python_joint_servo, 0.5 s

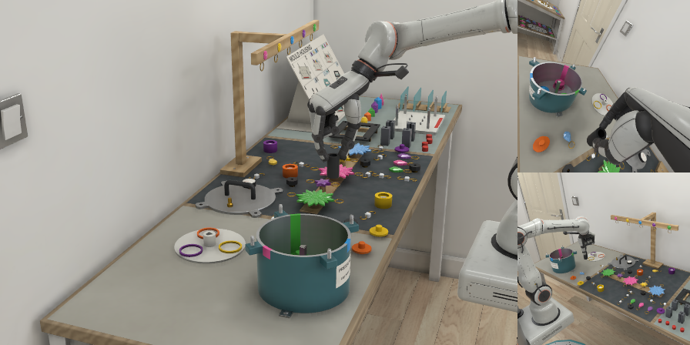R joints 0 -12 118 21 60 -77, 509 122 211, 0 6 -100, 72 70 4, 11, tips 22 43 176, 22 88 178, 10 64 89, -15 61 79, -31 59 72. Torso joints 374. Base. Camera -49 1576 790, 43 -82 -37, -89 -45 -3
arm.servo_j([0.005, -0.216, 2.059, 0.360, 1.054, -1.350])
arm.gripper.move(0.011)
arm.move_thumb(0.022, 0.043, 0.176)
arm.move_index(0.022, 0.088, 0.178)
arm.move_middle(0.010, 0.064, 0.089)
arm.move_ring(-0.015, 0.061, 0.079)
arm.move_little(-0.031, 0.059, 0.072)
torso.move(0.374)
base.move(0.000, 0.000, 0.000)

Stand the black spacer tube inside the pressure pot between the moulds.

arm.servo_j([-0.340, -0.152, 1.987, 0.326, 0.939, -1.120])
arm.gripper.move(0.000)
arm.move_thumb(0.023, 0.054, 0.174)
arm.move_index(0.023, 0.078, 0.175)
arm.move_ring(-0.015, 0.062, 0.079)
arm.move_little(-0.030, 0.058, 0.073)
